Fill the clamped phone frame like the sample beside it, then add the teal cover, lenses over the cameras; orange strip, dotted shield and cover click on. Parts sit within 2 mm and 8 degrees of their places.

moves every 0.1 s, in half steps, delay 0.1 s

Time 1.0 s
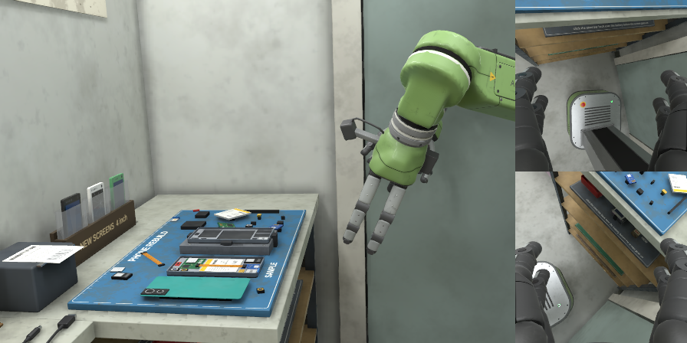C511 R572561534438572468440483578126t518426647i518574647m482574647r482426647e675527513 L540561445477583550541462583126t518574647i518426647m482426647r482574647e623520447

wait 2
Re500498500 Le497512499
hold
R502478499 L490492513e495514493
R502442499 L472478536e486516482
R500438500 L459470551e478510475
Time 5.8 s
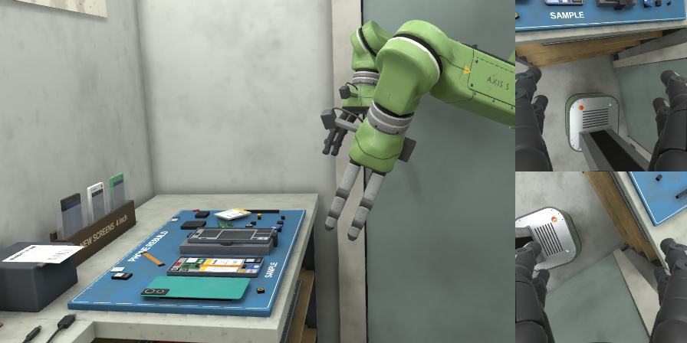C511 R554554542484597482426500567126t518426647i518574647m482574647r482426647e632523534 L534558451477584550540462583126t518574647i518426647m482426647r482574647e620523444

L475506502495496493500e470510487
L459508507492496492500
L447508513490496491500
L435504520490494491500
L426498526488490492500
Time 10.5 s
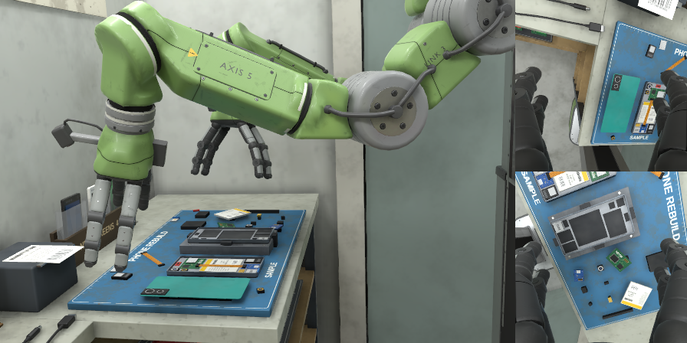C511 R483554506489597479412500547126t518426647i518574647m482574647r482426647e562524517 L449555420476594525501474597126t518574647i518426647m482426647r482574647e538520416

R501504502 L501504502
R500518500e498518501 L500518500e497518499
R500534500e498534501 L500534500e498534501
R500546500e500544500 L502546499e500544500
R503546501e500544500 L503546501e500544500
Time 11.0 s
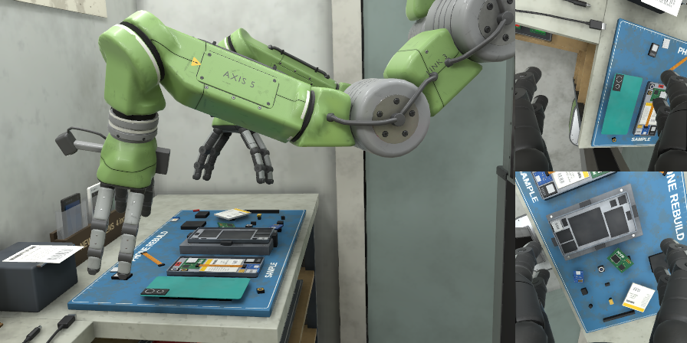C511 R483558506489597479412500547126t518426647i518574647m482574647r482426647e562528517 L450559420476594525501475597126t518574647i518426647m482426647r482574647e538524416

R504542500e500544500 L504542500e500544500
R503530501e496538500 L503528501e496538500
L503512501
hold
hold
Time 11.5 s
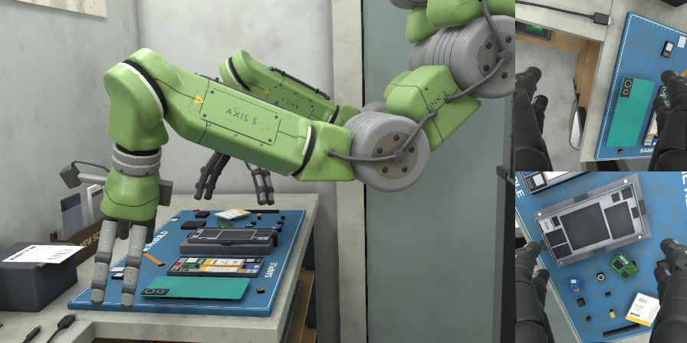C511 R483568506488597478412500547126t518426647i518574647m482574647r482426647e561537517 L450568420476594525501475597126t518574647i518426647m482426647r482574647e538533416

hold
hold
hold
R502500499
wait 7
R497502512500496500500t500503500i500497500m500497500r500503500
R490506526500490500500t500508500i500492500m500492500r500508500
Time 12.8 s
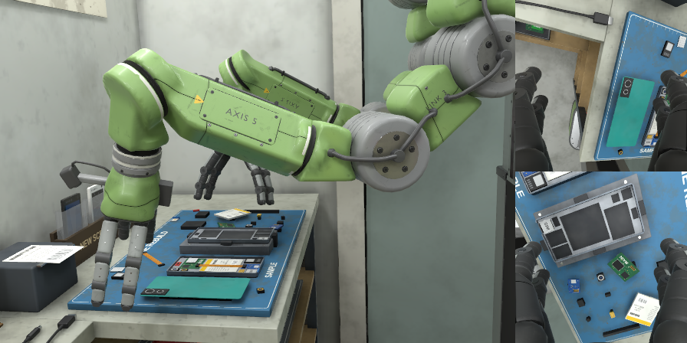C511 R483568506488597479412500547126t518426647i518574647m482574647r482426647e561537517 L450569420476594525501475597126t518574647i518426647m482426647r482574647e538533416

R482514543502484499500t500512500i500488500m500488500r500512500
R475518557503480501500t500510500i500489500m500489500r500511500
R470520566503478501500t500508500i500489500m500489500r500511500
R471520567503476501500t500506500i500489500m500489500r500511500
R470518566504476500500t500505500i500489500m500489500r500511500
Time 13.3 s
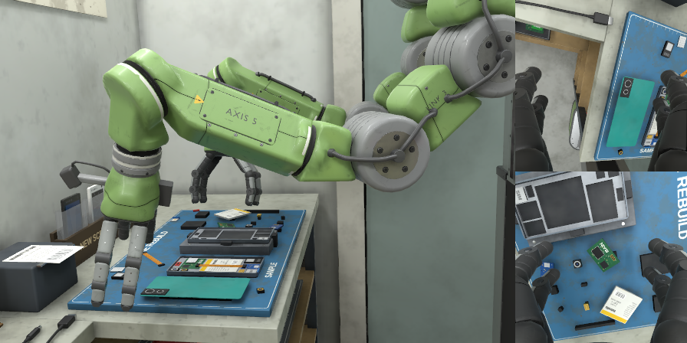C511 R477571518492597478406500534103t518440647i518559647m482559647r482441647e554537521 L450569420476594525501475597126t518574647i518426647m482426647r482574647e538533416

R470518566504476500500t500506500i500489500m500489500r500511500 L502498499
R470518566503476501500t500507500i500489496m500489496r500511496
R472520565503476501500t500508499i500489491m500489491r500511491
R472520565503478501500t500508500i500488486m500488486r500512486
R470518566502478499500t500509496i500489487m500489487r500511487
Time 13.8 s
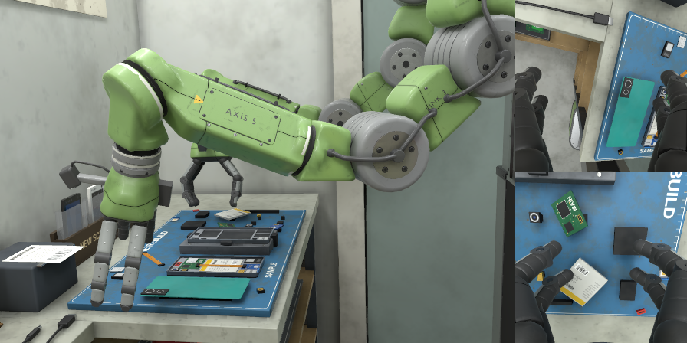C511 R469577536497598479401500511075t518450647i518541643m482541643r482459643e543535528 L450568420476594525501475597126t518574647i518426647m482426647r482574647e538533416

R470518566500476500500t500509492i500489492m500489492r500511492
R470518566501476502500t500509489i500490497m500490497r500510497
R470518566503476501500t500512487i500490499m500490499r500510499
R473516562503476501500t500510492i500495500m500495500r500505500
R479512546501482502500t500508496i500495500m500495500r500505500
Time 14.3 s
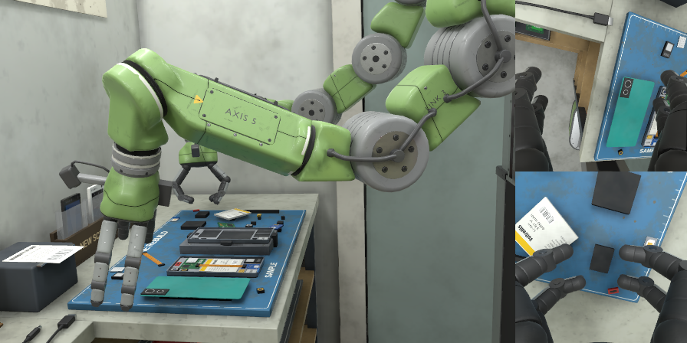C511 R461582551502598478400500492046t518464637i518526631m482526631r482474631e530528537 L450568420476594525501475597126t518574647i518426647m482426647r482574647e538533416

R487508530501490502500t500506499i500495500m500495500r500505500
R495504513t500505500i500496500m500496500r500504500
R500500504503498501500t500507500
Rt500506500
Rt500505500
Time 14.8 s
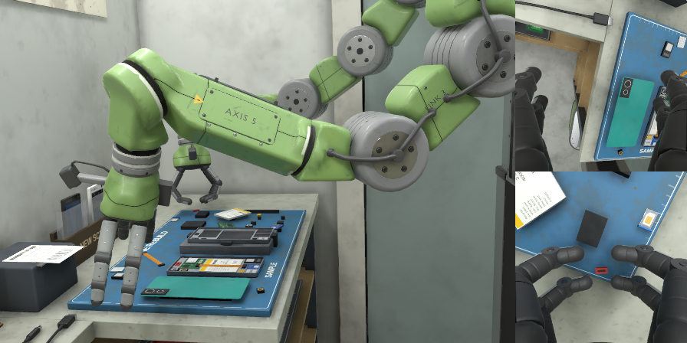C511 R457585561505598479402500480025t518477631i518518631m482518631r482482631e524523542 L450568420476594525501475597126t518574647i518426647m482426647r482574647e538533416

Rt500501499i500497499m500497499r500503499
Rt500505496i500490495m500490495r500510495
R504498498t500501500i500501500m500501500r500499500
R505496498i500503501m500503501r500497501
hold
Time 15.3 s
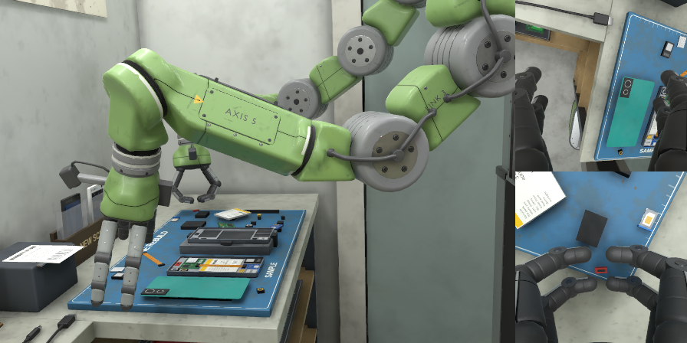C511 R457585561504598480402500480013t518484629i518512628m482512628r482488628e525523542 L450569420476594525501475597126t518574647i518426647m482426647r482574647e538533416

hold
hold
R500510500498496501500
R500520500498494501500
R502518499
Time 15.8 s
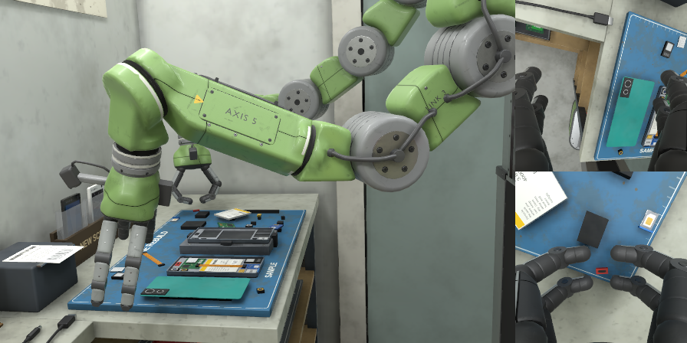C511 R457586561505598479402500479019t518483631i518517630m482517630r482483630e525523542 L450568420476594525501475597126t518574647i518426647m482426647r482574647e538533416

R502510499
R502506499
R502504499
hold
hold
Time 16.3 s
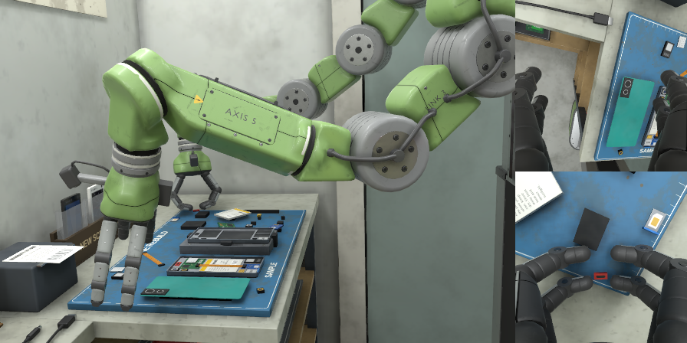C511 R457589561505598479403500477019t518483631i518517630m482517630r482483630e524523542 L450568420476594525501475597126t518574647i518426647m482426647r482574647e538533416

Rt500504499i500498500m500498500r500502500
Rt500506499i500495500m500495500r500505500
Rt500505500
Rt500504500i500495500m500495500r500505500
Ri500495500m500495500r500505500
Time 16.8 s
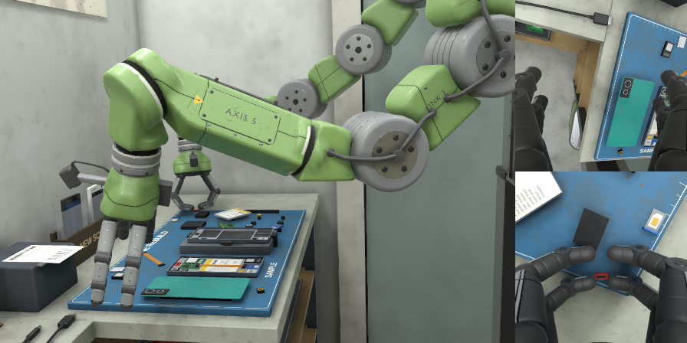C511 R457589561505598479403500477010t518488630i518513630m482513630r482487630e524523542 L450568420476594525501475597126t518574647i518426647m482426647r482574647e538533416

Rt500503500i500495500m500501500r500499500
R504500498t500503500i500495500m500500499r500500499
Rt500503500i500495500m500500499r500500499
Rt500504500i500496500
Rt500504500i500497500
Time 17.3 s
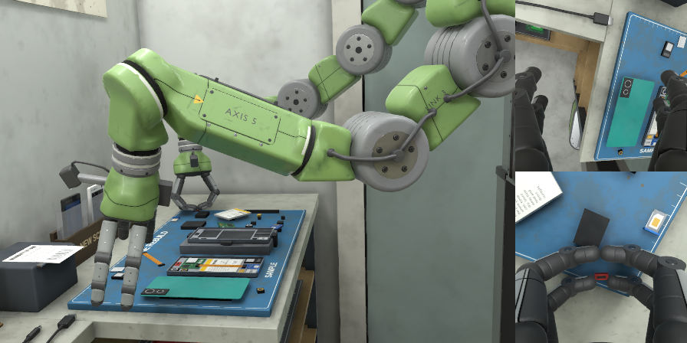C511 R457589561505598479403500477000t518492630i518507631m482513631r482487631e524523542 L450569420476594525501475597126t518574647i518426647m482426647r482574647e538533416

Rt500500499i500498499m500498499r500502499
Rt500500498i500497497m500497498r500503498
hold
Rt500502499i500496498m500496498r500504498
Rr500504499
hold
Rm500496499
hold
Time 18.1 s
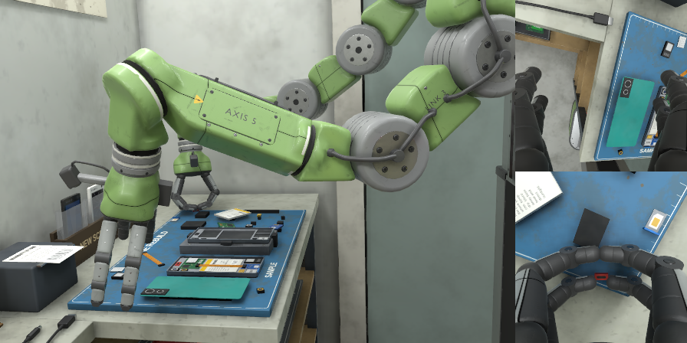C511 R457589561505598479403500477000t518493630i518505630m482513630r482487631e524523542 L450568420476594525501475597126t518574647i518426647m482426647r482574647e538533416

hold
R503492501
R504486498500502500500
R504474485504512498500
R505468467505526498500e514520477
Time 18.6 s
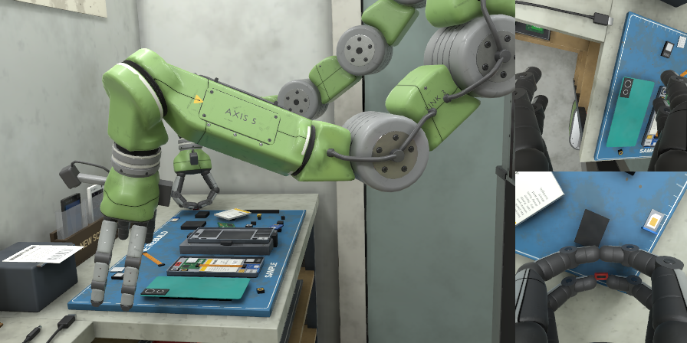C511 R457588560505598479402500479000t518493630i518505630m482513631r482487631e524523542 L450569420476594525501475597126t518574647i518426647m482426647r482574647e538533416

R506466443509550496500t500501499e519530463
R506470423512568493500i500497499
R505480413512576493500
R508494414511578495500
R509500415512578497500i500498498
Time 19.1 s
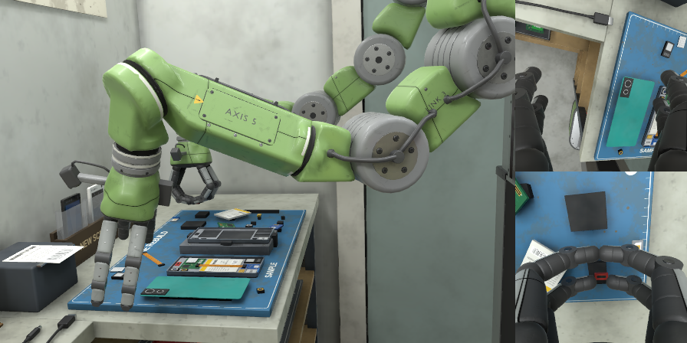C511 R458581543500599488405504532000t518492630i518505630m482513631r482487631e530530531 L450568420476594525501475597126t518574647i518426647m482426647r482574647e538533416

R507500416511578500500
R506500414509580500500
R506498414508580503500
R508498414507578506500
R509500415507578506500
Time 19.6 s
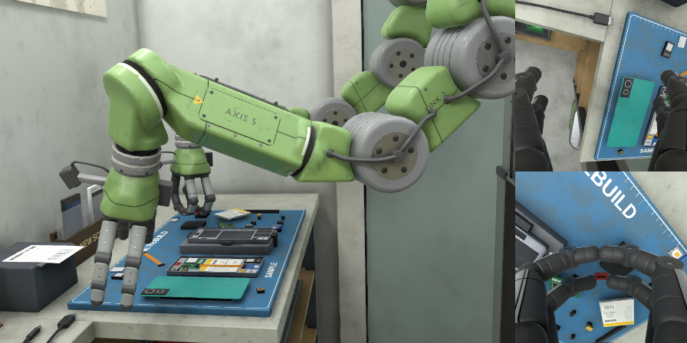C511 R459581521495600500450498587000t518492630i518505630m482513631r482487631e537534519 L450569420476594525501475597126t518574647i518426647m482426647r482574647e538533416

R507500416506580508500e510504463
R507500421504576509500e508504464
R506502439501558508500e505502472
R504502459501538506500e503498481
R503502481502518504500e500498491
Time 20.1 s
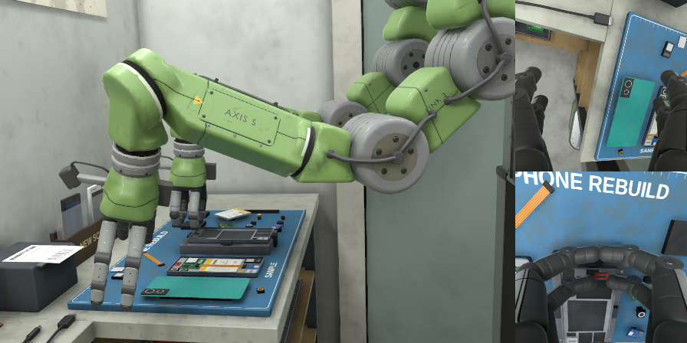C511 R460581502491599509507492599000t518492630i518505630m482513631r482487631e541535510 L450569420476594525501475597126t518574647i518426647m482426647r482574647e538534416

R503500497500506500500e500500496
hold
hold
hold
R503500501
hold
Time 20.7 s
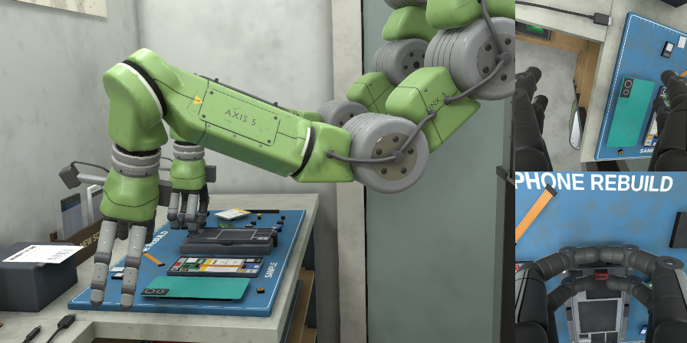C511 R460582500491599510516492598000t518492630i518505630m482513631r482487631e541534509 L450569420476594525501475597126t518574647i518426647m482426647r482574647e538534416

R503500503
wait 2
Ri500498499
hold
R501502502
R501506502
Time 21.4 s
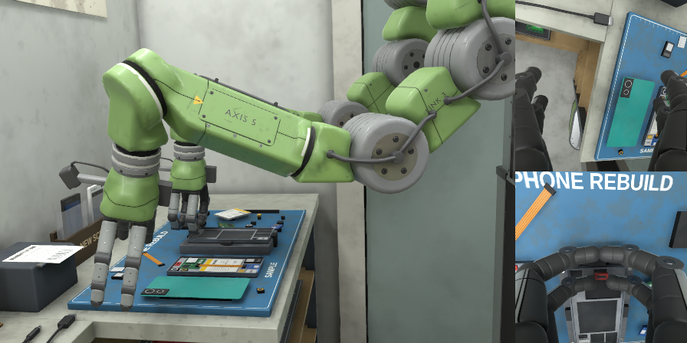C511 R460582500491599510516492598000t518492630i518505630m482513631r482487631e541535509 L450569420476594525501475597126t518574647i518426647m482426647r482574647e538534416

R503508501501502497500
R502506499
R502504499500500500500
R503504501
hold
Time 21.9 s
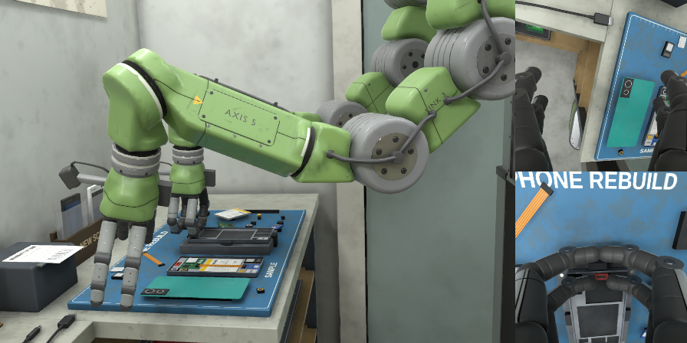C511 R460584500492599510516491598000t518492630i518505630m482513631r482487631e540534509 L450569420476594525501475597126t518574647i518426647m482426647r482574647e538534416

hold
R500498500
R499500498m500496498
R499500498
Rr500504498
R500498500t500500499i500499499m500496498r500503498
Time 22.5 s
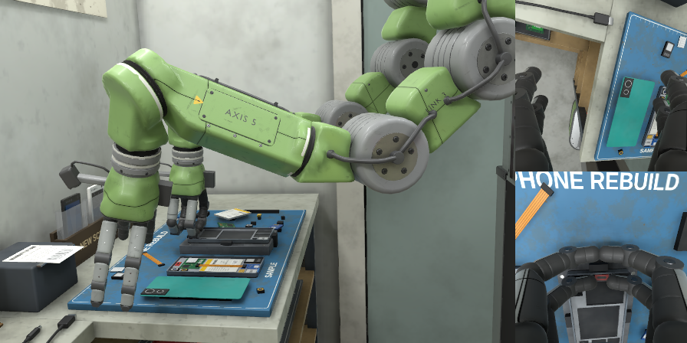C511 R460584500492599510516491598000t518492630i518505630m482514631r482487631e540534509 L450569420476594525501475597126t518574647i518426647m482426647r482574647e538534416

Rt500495500i500505500m500500499r500500499
Rt500490501i500512501m500503500r500496500
Rt500490501i500513501m500505499r500494500
hold
Rt500498500i500504500m500503500
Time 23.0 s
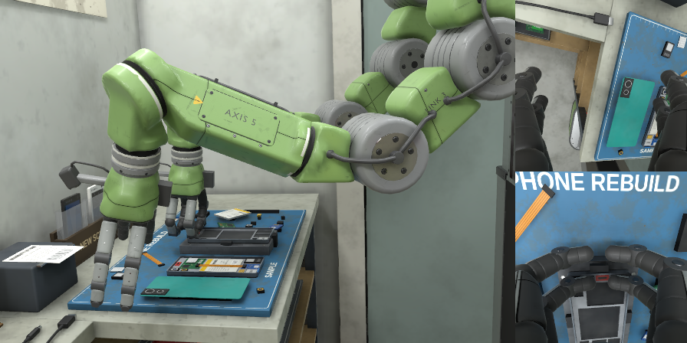C511 R460584499492599510516491598015t518484631i518514631m482516631r482485630e540534509 L450569420476594525501475597126t518574647i518426647m482426647r482574647e538534416

hold
hold
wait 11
R503494501 Lt500494500i500506500m500506500r500494500
R505488502500498500500t500498500i500502500m500502500r500498500 Lt500489500i500511500m500511500r500489500
R518484505497488499500i500503500 Lt500489500i500512500m500512500r500488500
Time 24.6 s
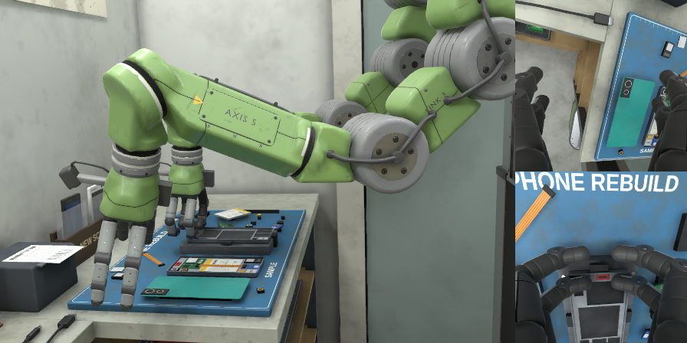C511 R460584499492599510516491598021t518481631i518518631m482519631r482481631e540534509 L450569420476594525501475597125t518570647i518430647m482430647r482570647e538534416

R533486510496476500500t500498500m500502500r500498500 Lt500491500i500511500m500511500r500489500
R556492517493458499500 Lt500493500i500511500m500511500r500489500
R576496524491440500500 Lt500495500i500511500m500511500r500489500
R586498526489432500500 Lt500495500i500511500m500511500r500489500
R586500526488432503500 Lt500494500i500511498m500511498r500489498
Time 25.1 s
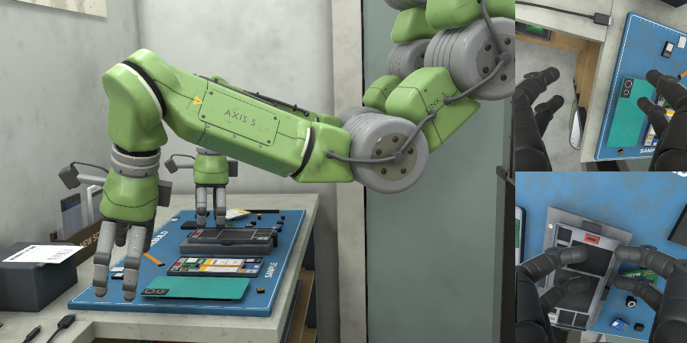C511 R473581503490599501480497598026t518479631i518521631m482521631r482479631e551538512 L450569420476594525501474597093t518557647i518448647m482448647r482552647e538534416

R584502527489432505500 Lt500492500i500511494m500511494r500489494
R586502526490432507500 Lt500491500i500512489m500512489r500488489
R586508526491432508500 Lt500491498i500506493m500506493r500494493
R582514523491436510500 Lt500491494i500504494m500504494r500496494
R563516518493450510500 Lt500491491
